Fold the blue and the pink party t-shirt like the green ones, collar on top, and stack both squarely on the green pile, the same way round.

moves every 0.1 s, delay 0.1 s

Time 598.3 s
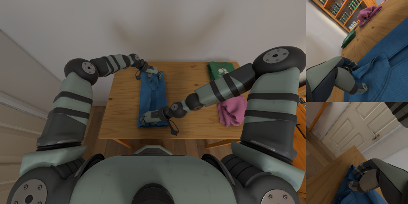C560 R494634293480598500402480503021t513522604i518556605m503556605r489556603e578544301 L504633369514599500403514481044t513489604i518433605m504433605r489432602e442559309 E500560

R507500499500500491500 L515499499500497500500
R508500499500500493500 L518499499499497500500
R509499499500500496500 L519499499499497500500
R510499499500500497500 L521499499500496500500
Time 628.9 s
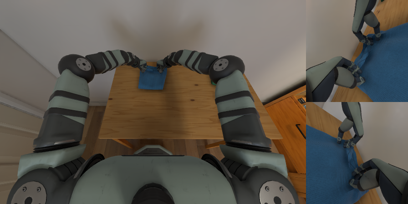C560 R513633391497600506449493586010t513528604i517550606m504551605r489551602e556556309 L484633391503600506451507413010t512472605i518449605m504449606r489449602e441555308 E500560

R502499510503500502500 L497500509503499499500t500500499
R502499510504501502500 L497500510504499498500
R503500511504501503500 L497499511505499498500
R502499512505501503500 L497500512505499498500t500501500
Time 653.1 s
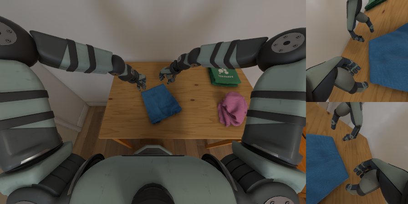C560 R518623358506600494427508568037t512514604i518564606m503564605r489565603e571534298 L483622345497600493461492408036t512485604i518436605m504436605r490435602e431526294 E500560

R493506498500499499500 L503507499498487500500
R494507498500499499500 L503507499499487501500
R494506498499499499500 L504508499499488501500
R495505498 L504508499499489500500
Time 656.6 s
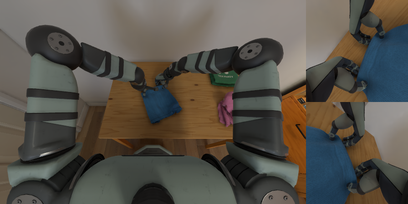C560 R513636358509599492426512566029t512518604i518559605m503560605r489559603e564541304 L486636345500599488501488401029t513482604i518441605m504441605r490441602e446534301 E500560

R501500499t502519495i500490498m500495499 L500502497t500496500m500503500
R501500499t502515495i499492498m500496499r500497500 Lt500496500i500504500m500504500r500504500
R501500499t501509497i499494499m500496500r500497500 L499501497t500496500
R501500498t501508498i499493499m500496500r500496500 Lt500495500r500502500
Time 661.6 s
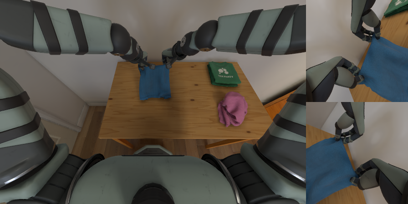C560 R518589356503599511449493586002t513534603i516549606m504548605r489543602e572515282 L487590352493599509470507405001t514467603i516452606m503454605r490460602e437512281 E500560

R504477506504506501500 L502478513504505500500
R504479507504505501500 L502479513504505500500
R505481507504505500500 L503481513504505500500
R505483508504504500500 L503483513504504501500
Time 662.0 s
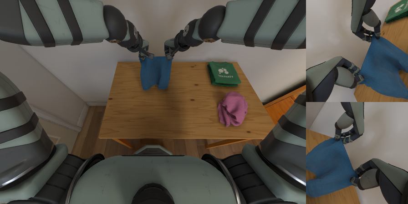C560 R520580360503599516457487589002t513534603i516549606m504549606r489543602e572512279 L489580358494599515462512408001t514467603i516452606m503454605r490460602e436511280 E500560

R504484508503503500500 L502484513504503501500
R504485510503503500500 L502485514503502500500
R504487510503503500500 L502487514503502500500
R504488511503503500500 L502488515503503500500
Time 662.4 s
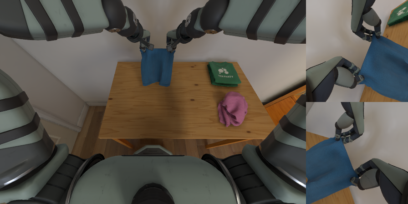C560 R521573364504598521461483590002t513534603i516549606m504549606r489543602e570511277 L490573364494598520458516411001t514467603i516452606m503454605r490460602e437511281 E500560

R504489511502503500500e498503506 L502489514502503500500
R504490511502502500500 L502490514502502500500
R504492512502502500500 L502492514503501500500
R504492512503502500500 L502493513503501500500
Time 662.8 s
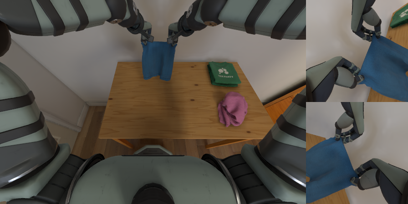C560 R523569369504597524465480591002t513534603i516549606m504549606r489543602e569511278 L492569370495597524454519413001t514467603i516452606m503454605r490460602e439512282 E500560

R503493511503502499500 L501494512502502500500
R503495509502502499500 L501495511502502500500
R502497505 L500497507
hold
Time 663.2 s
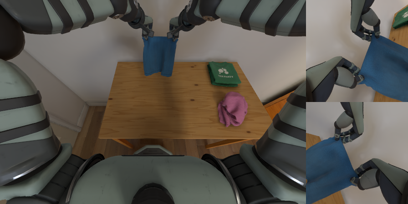C560 R524566374506596526467477592002t513534603i516549606m504549606r489543602e567512280 L493567376496596527452522415001t514467603i516452606m503454605r490460602e441514285 E500560

Ri500486495
L499500498
hold
Rt502516493
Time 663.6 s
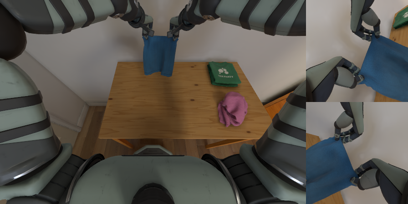C560 R524566374506596526467477592002t513534603i516549606m504549606r489543602e567512280 L493566376496596527452522415001t514467603i516452606m503454605r490460602e442514285 E500560

hold
hold
hold
hold
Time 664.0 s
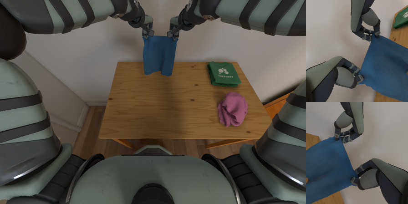C560 R524566374506596526467477592002t513534603i516549606m504549606r489543602e567512280 L493566376496596527452522415001t514467603i516452606m503454605r490460602e442514285 E500560

hold
hold
hold
hold
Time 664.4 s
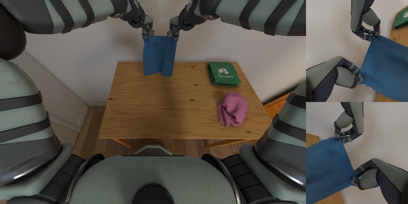C560 R524566374506596526467477592002t513534603i516549606m504549606r489543602e567512280 L493566376496596527452522415001t514467603i516452606m503454605r490460602e442514285 E500560

hold
hold
hold
hold
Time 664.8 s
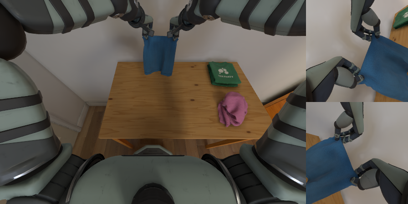C560 R524566374506596526467477592002t513534603i516549606m504549606r489543602e567512280 L493566376496596527452522415001t514467603i516452606m503454605r490460602e442514285 E500560

hold
hold
hold
hold
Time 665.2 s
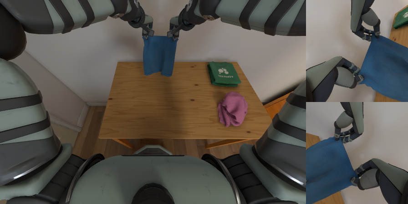C560 R524566374506596526467477592002t513534603i516549606m504549606r489543602e567512280 L493566376496596527452522415001t514467603i516452606m503454605r490460602e442514285 E500560

hold
hold
hold
hold
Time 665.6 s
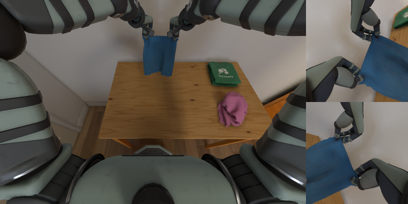C560 R524566374506596526467477592002t513534603i516549606m504549606r489543602e567512280 L493566376496596527452522415001t514467603i516452606m503454605r490460602e442514285 E500560

hold
hold
hold
hold
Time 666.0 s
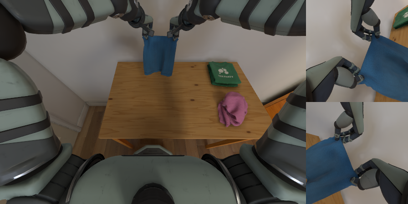C560 R524566374506596526467477592002t513534603i516549606m504549606r489543602e567512280 L493566376496596527452522415001t514467603i516452606m503454605r490460602e442514285 E500560

hold
B500496500
B500489500
B500481500
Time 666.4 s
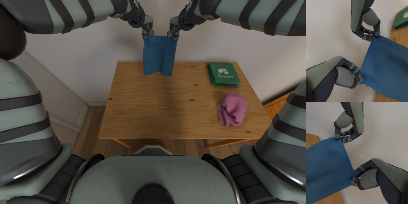C560 R525566374506596526467477592002t513534603i516549606m504549606r489543602e567512280 L494566376496596527452522415001t514467603i516452606m503454605r490460602e442514285 E500560

B500473500
B500464500
B500457500
B500451500
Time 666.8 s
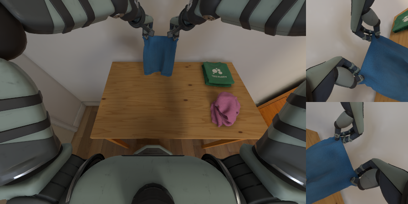C560 R525566374506596526467477592002t513534603i516549606m504549606r489543602e565512280 L494566376496596527452522415001t514467603i516452606m503454605r490460602e440514285 E500560

B500446500
B501441500
B501438500
B500435500
